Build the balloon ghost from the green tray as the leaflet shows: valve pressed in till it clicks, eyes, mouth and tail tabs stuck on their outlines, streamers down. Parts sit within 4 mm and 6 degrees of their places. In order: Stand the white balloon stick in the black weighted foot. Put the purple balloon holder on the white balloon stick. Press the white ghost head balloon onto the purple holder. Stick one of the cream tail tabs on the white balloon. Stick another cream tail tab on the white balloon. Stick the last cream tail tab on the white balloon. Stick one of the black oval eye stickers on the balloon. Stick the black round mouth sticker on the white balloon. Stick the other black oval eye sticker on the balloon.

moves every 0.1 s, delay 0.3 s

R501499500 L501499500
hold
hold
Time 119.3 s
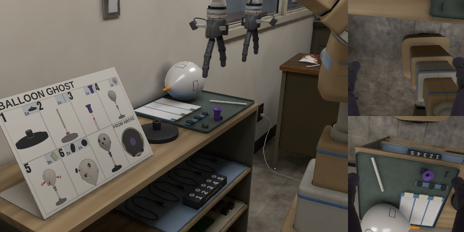C521 R573575612500600500454500411126t500426646i500574647e619492638 L533572545500600500546500589126t500575646i500426647e549488494

hold
L502498499
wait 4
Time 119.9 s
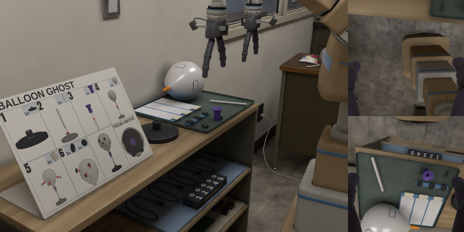C521 R573575612500600500454500411126t500426646i500574647e619492638 L533572545500600500546500589126t500575646i500426647e549488494

hold
R502496499e497504502 L502496500
R502489499e494505505 L502489500e496498502
R502481500e493501505 L501481500e493495502
R502476500e495491502 L501476500e494490502
R501476500e497483499 L501476499e495488503
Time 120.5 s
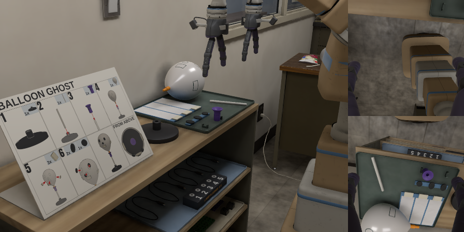C521 R573573612500600500454500411126t500426646i500574647e618493639 L533569545500600500546500589126t500575646i500426647e549487494

R502480500e498481498 L502480499e494490503
R502487499e498487498 L502487500e494497503
Le496503503
hold
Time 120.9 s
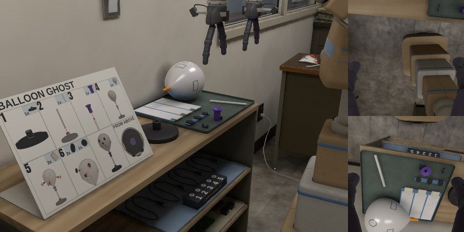C521 R573563612500600500454500411126t500426646i500574647e617487640 L533559545500600501546499589126t500575646i500426647e546482493

hold
hold
hold
R502505508500499503500t500509500i500491500e505501509 L502499500503496500500e500499495
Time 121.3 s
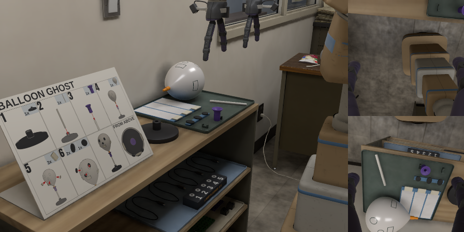C521 R573563612500600500454500411126t500426646i500574647e617485640 L533559545500600500546500589126t500575646i500426647e545483494

R504514518500497506500t500512500i500488500e513502521 L503499501507491499500e499498486
R506523530499495509500t500511500i500489500e521504532 L505500503511484497500e497500476
R507530538499495511500t500508499i500490499e526512539 L507500504514480496500e496503470
R508534543499495511500t500506500i500489500e528521540 L508501505515478494500e494510468
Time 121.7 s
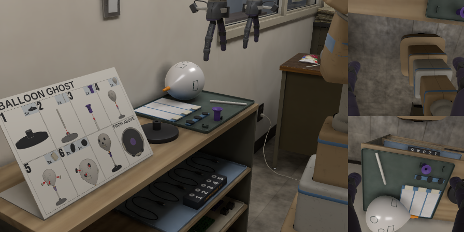C521 R573566616496600500456499410115t500434647i500565647e620486644 L533559546501600505541495591126t500575646i500426647e545482490

R509536546500495510500t500505500i500489500e530530540 L508502506515476492500
R508535546501495509500t500506500i500488500 L508502508514476491500
R509534547501495509500t500507500i500489496 L509502508513476490500
R511533549501495508500t500508500i500489491 L509502508512475488500
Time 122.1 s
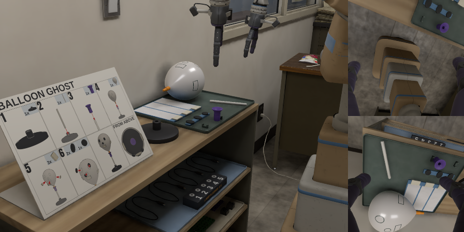C521 R576580634481598498464491407093t500443646i500552647e632494661 L536560549504596527507473596126t500575646i500426647e543486477

R512531549502496507500t500508500i500487485 L509502508511475487500
R512528549503496507500t500508497i500489488 L507502508509476487500
R513527551503496506500t500508494i500489493 L505503507508476486500
R515524551503496505500t500508490i500490497e523514508 L504502507506476485500
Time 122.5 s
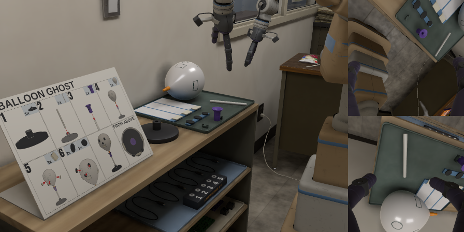C521 R579595654471596498472489405067t500453646i500536638e647506673 L539561553506589545468459585126t500575646i500426647e541494467

R518521552504496504500t500512487i500494499e521510506 L503502506504476484500
R519514551505496502500t500510490i500495500e517511504 L500502505502476485500
R520510548506496500500t500508494i500496500e514513503 L498502504501475485500
R516504536506497499500t500505498 L496499503498474486500
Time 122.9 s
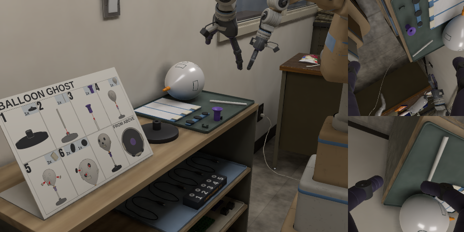C521 R587608680464593501479493402040t500468633i500524631e658512677 L541563557507583555427466560126t500575646i500426647e540500464

R511501524504498498500t500505500 L495499501495475487500
R507500512503499498500t500505500 L492500499493474488500
Rt500504499i500498499 L491499499491475490500e499487520
R500498499t500507497i500492496 L492498499489476492500e500483526
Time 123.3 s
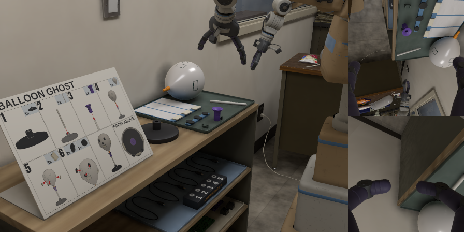C521 R592610694466594505483499401030t500474630i500520631e663516678 L539563559504584554407483532126t500575646i500426647e539501466

Rt500501500i500497499 L493498499488477494500e502481530
Rt500504499i500493497 L495498499490482496500
Rt500499502i500505503 L497498499492488498500
Ri500505502 L499499499
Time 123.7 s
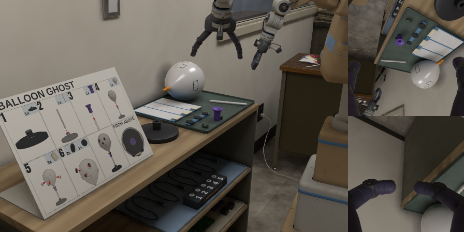C521 R593610695466594506484500401019t500480628i500515628e663516678 L535564558498591541400498498126t500575646i500426647e539495476

L500499498499498500500
hold
hold
hold
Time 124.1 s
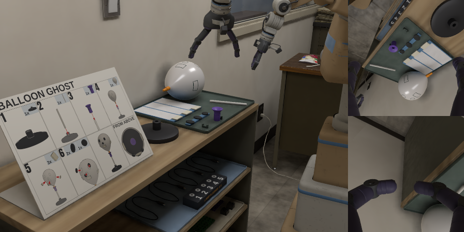C521 R593610695466594506484500401023t500480630i500519630e663516678 L534564558495594534401500487126t500575646i500426647e540493481

hold
R501497498
L501498498
R501497498
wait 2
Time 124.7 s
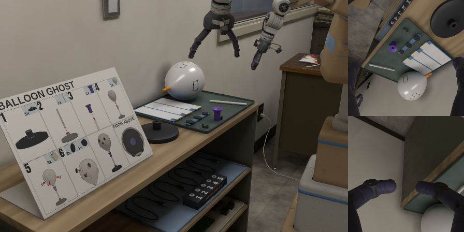C521 R593610694466594506484500401024t500480630i500520630e663515678 L534564558495594534401500487126t500575646i500426647e540493481

hold
B502506498
B504517495
B507529492
B510539489
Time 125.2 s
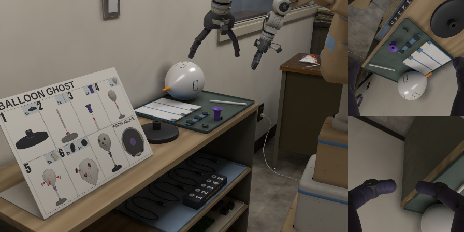C521 R593610694466594506484500401024t500480630i500520630e663515677 L534563558495594534401500487126t500575646i500426647e539493480

B512547487
B514555485
B516560483
B517563482
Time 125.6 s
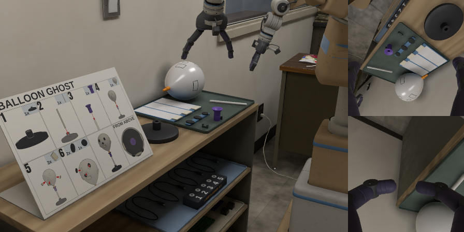C521 R587609685467594507481500402024t500480630i500520630e656515664 L524563550496594534401500489126t500575646i500426647e526493470

B516561483
B515560483
B514554485
B512546487
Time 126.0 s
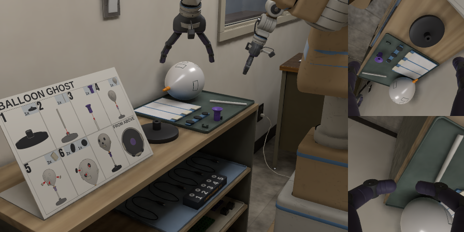C521 R576610668467594508476500403024t500480630i500520630e644515644 L507563537498594534400500495126t500575646i500426647e504493457

B509537490
B506527492
B504514496
hold
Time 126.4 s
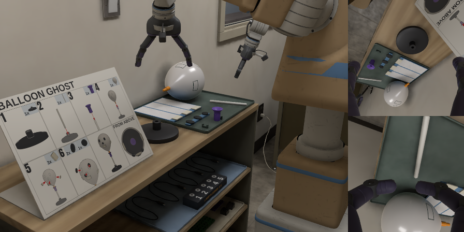C521 R567610654468594510472500404024t500480630i500520630e634515628 L491563526500594534400500499126t500575646i500426647e487493448

hold
hold
hold
hold
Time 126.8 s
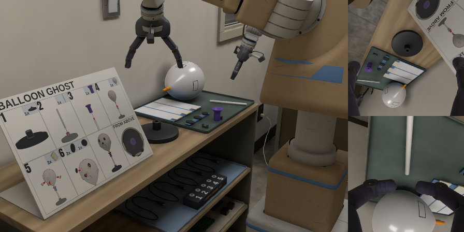C521 R564610651467594510471500404024t500480630i500520630e632515625 L488563524500594534400500500126t500575646i500426647e484493446

hold
hold
hold
R502506498
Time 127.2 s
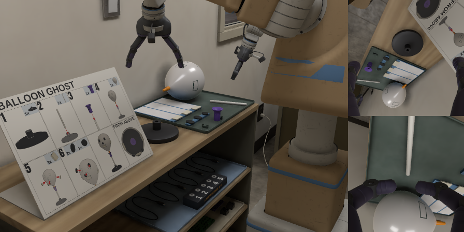C521 R564610651467594510471500404024t500480630i500520630e632515626 L488563524500594534400500500126t500575646i500426647e484493446

R502515496500499500500
R501524496
R499529498
R497525499
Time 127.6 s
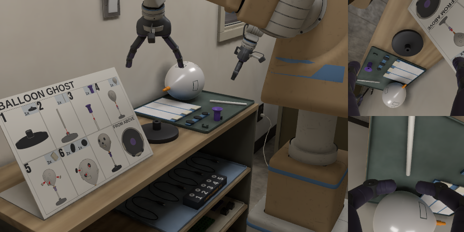C521 R565612651468594510471500404024t500480630i500520630e631517626 L488563524500594534400500500126t500575646i500426647e484493446

R497516499
R498508499
hold
hold
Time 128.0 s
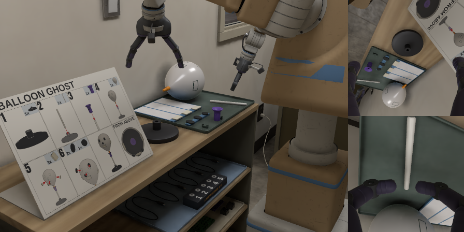C521 R564623651468594509472500404024t500480630i500520630e627523625 L488563524500594534400500500126t500575646i500426647e484493446

hold
R497507499
R493515499
R492519499
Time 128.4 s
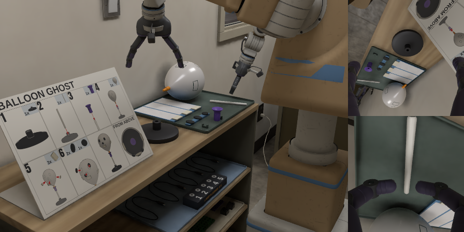C521 R563625651467594510472500404024t500480630i500520630e627524625 L488563524500594534400500500126t500575646i500426647e484493446

R493518499
R496515499
R498512498
R499509498
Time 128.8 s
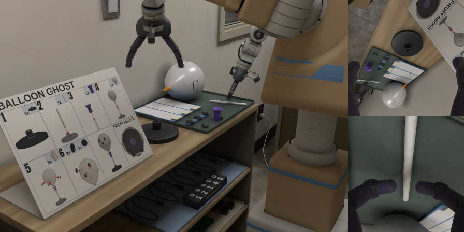C521 R560633651467594509472500404024t500480630i500520630e621530623 L488563524500594534400500500126t500575646i500426647e484493446

R500506499
hold
hold
Rt500506501i500496501
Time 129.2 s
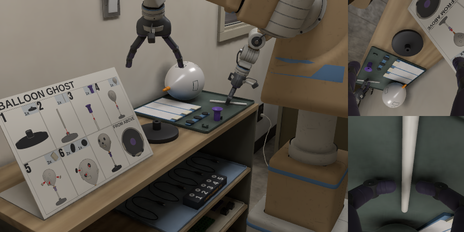C521 R560638651467594510472500404023t500480629i500520630e618534622 L488563524500594534400500500126t500575646i500426647e484493446

hold
Rt500505500i500495500
Rt500503500i500495500
Ri500495500
Rt500502500i500495500
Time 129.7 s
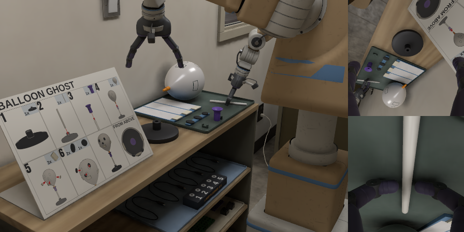C521 R559638651467594510472500404016t500485630i500517631e618534622 L488563524500594534400500500126t500575646i500426647e484493446

Rt500503500i500495500
Rt500501500i500501500
Rt500500499i500498498
Rt500502498i500494497
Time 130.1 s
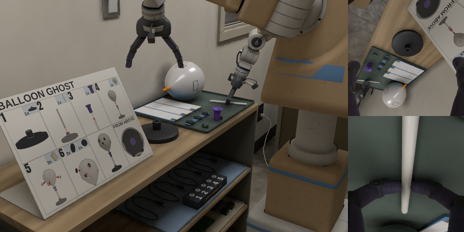C521 R559638651467594510472500404009t500487630i500513630e618534622 L488563524500594534400500500126t500575646i500426647e484493446

Rt500504498i500491496
Rt500504498
Ri500494497
Rt500504499i500495498
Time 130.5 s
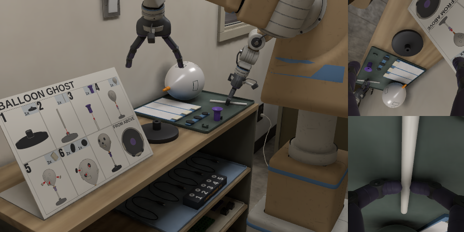C521 R559638651467594510472500404008t500487629i500511629e618534622 L488563524500594534400500500126t500575646i500426647e484493446

Rt500502500i500498500
R501498499
R501493499t500502499i500497498
R501487499t500503499i500495498
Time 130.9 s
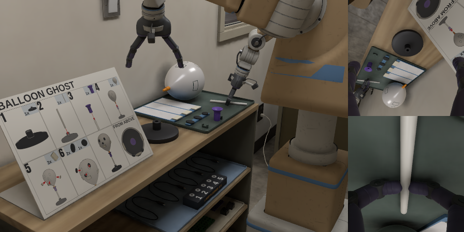C521 R560638651467594510472500404007t500487629i500511630e618534622 L488563524500594534400500500126t500575646i500426647e484493446

R500483499500500501500t500502499i500497498
R500483498
R500482498
R501483499e500488502
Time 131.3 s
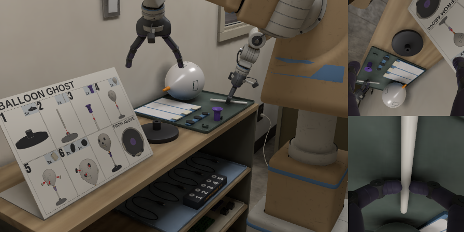C521 R560635651467594510472500404007t500487630i500511630e620531623 L488563524500594534400500500126t500575646i500426647e484493446

R500482499498502501500
R500483498496504502500
R501488497491509503500
R500493495486514505500
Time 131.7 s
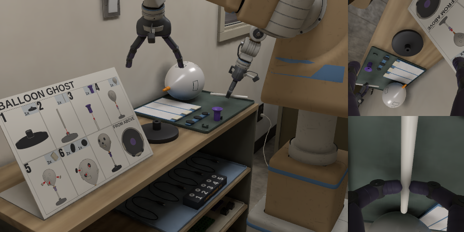C521 R560629651466594510471499404008t500487630i500511630e622526624 L488563524500594534400500500126t500575646i500426647e484493446

R497496490483518506500
R495496486481521506500t500503499i500496498
R491495481480522506500i500495498
R487494477479522505500t500504498i500494497
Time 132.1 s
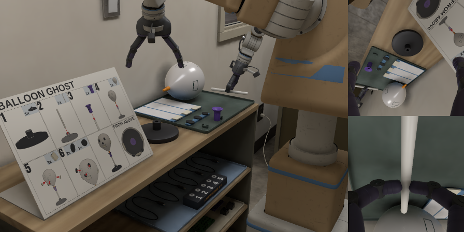C521 R559625649462592501456483412008t500487630i500511630e626527625 L488563524500594534400500500126t500575646i500426647e484493446

R483492473479522504500i500493497
R479490469479522504500t500505497i500492496
R477488467480521503500i500491496
R474486464479521503500
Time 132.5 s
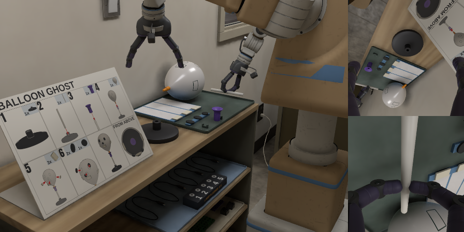C521 R554623641453587488434455440007t500488630i500511630e628530624 L488563524500594534400500500126t500575646i500426647e484493446

R471485461479522502500t500506497e495507498
R468484459479522502500e491507498
R465482458479522502500
R465481459479522502500
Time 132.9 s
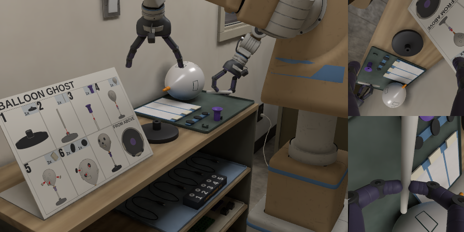C521 R541617624443579478422439486006t500488630i500510630e628533624 L488563524500594534400500500126t500575646i500426647e484493446

R463480457479522502500
R462480457479522502500
R462480457478522503500
R462480458478521503500e478516489
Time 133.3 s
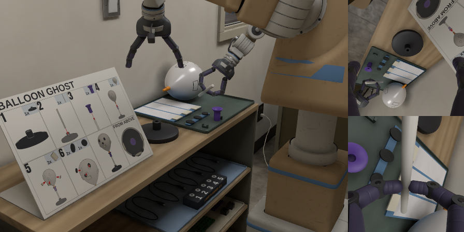C521 R525610607433570476426440530006t500488630i500511631e624538622 L488563524500594534400500500126t500575646i500426647e484493446

R463481460479521504500e476515488
R463481462479521504500
R465483464479521505500
R467484467479522506500
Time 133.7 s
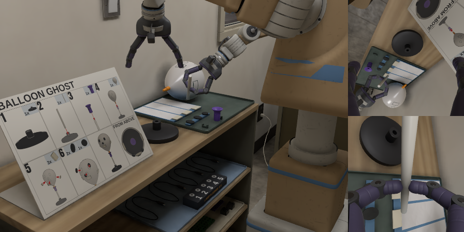C521 R510602591424561477441452565006t500488630i500511631e615545618 L488563524500594534400500500126t500575646i500426647e484493446

R472488472479521507500
R475493476479521509500
R481502482481520510500e490531469
R487511488483518510500
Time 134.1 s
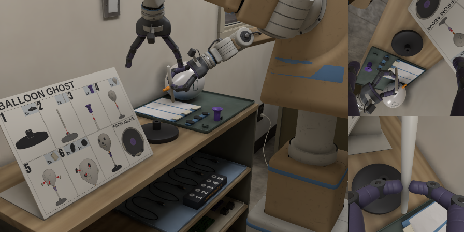C521 R494595577414549485470474592006t500488630i500511631e606555608 L488563524500594534400500500126t500575646i500426647e484493446

R494518494490511507500
R500521498
R502514500
Rt500503498i500494496
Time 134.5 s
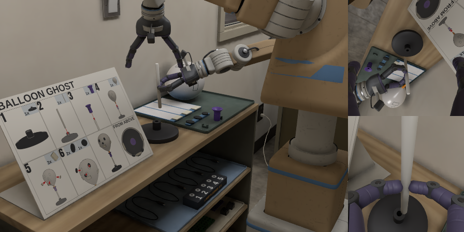C521 R486599570406534498498500600006t500488630i500511631e603567596 L488563524500594534400500500126t500575646i500426647e484493446

Rt500502499i500496497
hold
Ri500496498
hold
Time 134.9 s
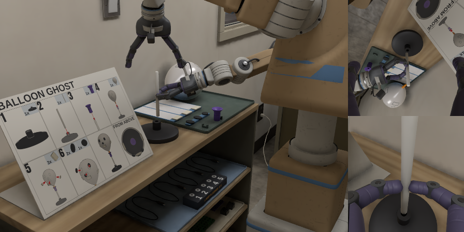C521 R486603570406534499499500600006t500488630i500511630e604569594 L488563524500594534400500500126t500575646i500426647e484493446

R501499501
hold
hold
hold
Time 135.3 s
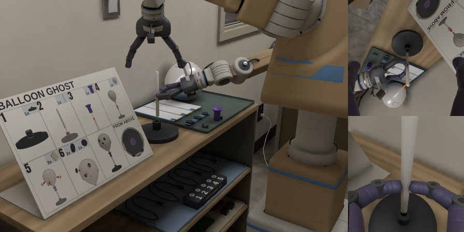C521 R486603570406534499499499600007t500488630i500511630e604569594 L488563524500594534400500500126t500575646i500426647e484493446

R500503500
R499508500499500500500
R499508499
R500506499
R501505499
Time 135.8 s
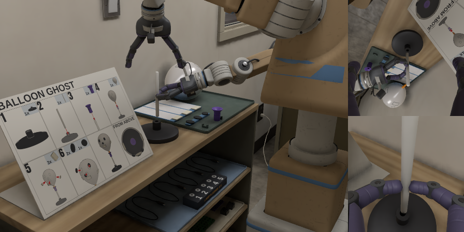C521 R485605570406534499499500600007t500488630i500511630e603569593 L488563524500594534400500500126t500575646i500426647e484493446

R502505500
R502507500
R501510500
R501511499e495501495
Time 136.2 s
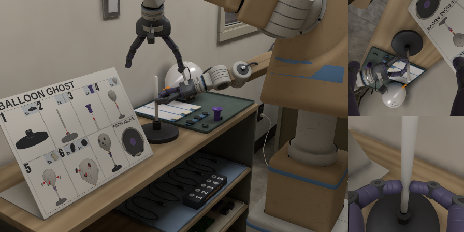C521 R485607570406534499499500600007t500488630i500511630e603570592 L488563524500594534400500500126t500575646i500426647e484493446

R501512499
R501509500
R502506500
R502503500
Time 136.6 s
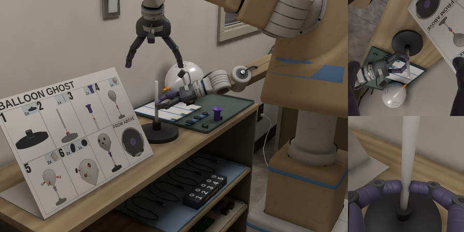C521 R485612570406534499499500600007t500488630i500511630e602571590 L488563524500594534400500500126t500575646i500426647e484493446

hold
Ri500494497
Rt500503499
Ri500494497
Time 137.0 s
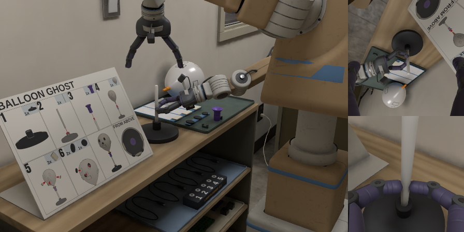C521 R485615570406533499499500600007t500488630i500511630e602572589 L488563524500594534400500500126t500575646i500426647e484493446

Rt500497506i500500504
Rt500480515i500522516
Rt500453517i500548518
Rt500449510i500558510
Rt500461500
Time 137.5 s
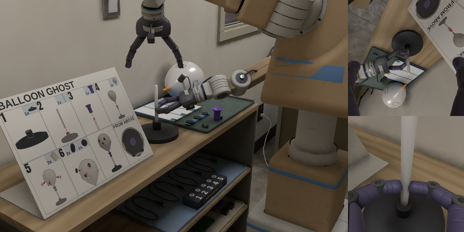C521 R485615570406534499499500600010t500485634i500511633e602572589 L488563524500594534400500500126t500575646i500426647e484493446

Ri500521496
Rt500493498i500507498
hold
Rt500498500
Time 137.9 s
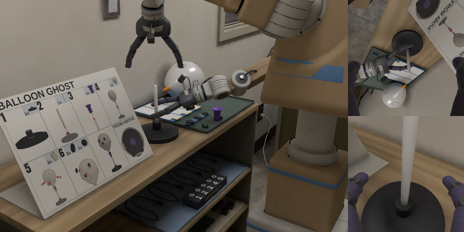C521 R485615570406534499499500600126t500428647i500571648e602572589 L488563524500594534400500500126t500575646i500426647e484493446

R504498500t500508501i500492500
R511496500t500513500i500488500
R519495500i500489500
R523495500t500508499i500490499
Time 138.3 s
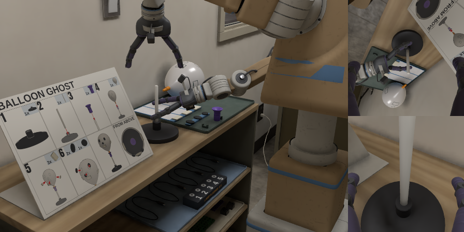C521 R486615570406534499499500600126t500427647i500572647e602572589 L488563524500594534400500500126t500575646i500426647e484493446

R527495501500499500500t500506500i500489500
R532494505499497499500t500505500i500489500e525494520
R537495510498495499500t500506500i500488500e529488526
R542497519498493498500t500507500i500489500
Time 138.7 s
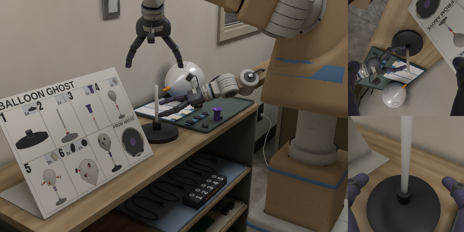C521 R495614571406534499498500600098t500441646i500556647e611573594 L488563524500594534400500500126t500575646i500426647e484493446

R545499526499492498500t500508500i500489500
R546500530500493499500t500508500i500488500
R545501531500493499500t500508500i500488500
R545502532500493499500t500508500i500488500
